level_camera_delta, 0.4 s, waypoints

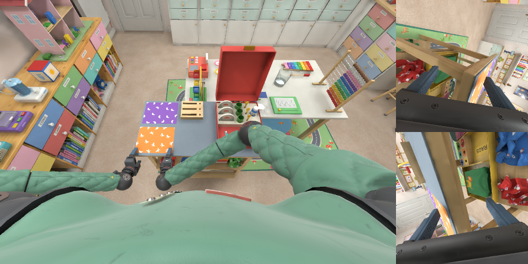R -170 918 341, 1 50 87, 0 87 -50, 95. L -382 918 342, 1 50 86, 0 -86 50, 95. Base. Head 0 60. Camera 1652, 0 87 49, 100 0 0

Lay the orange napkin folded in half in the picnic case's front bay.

R500509500 L500509500 B500500500
